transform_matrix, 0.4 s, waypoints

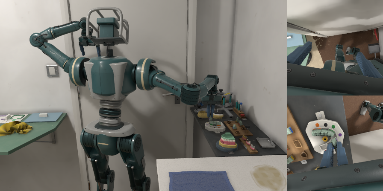R 170 -556 82, 0 1 -100, -33 94 0, 10. L 193 221 423, 31 6 -95, -3 -100 -7, 110. Base. Camera -1253 -658 632, 90 33 -29, 33 -94 -3
right matrix: -0.944 -0.329 0.003 0.170 -0.329 0.944 0.006 -0.556 -0.005 0.004 -1.000 0.082; gripper: 0.010
left matrix: 0.950 -0.032 0.310 0.193 -0.052 -0.997 0.058 0.221 0.307 -0.071 -0.949 0.423; gripper: 0.110
base: 0.000 0.000 0.000

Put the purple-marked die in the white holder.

right matrix: -0.944 -0.329 0.004 0.168 -0.329 0.944 0.004 -0.556 -0.005 0.003 -1.000 0.067; gripper: 0.000
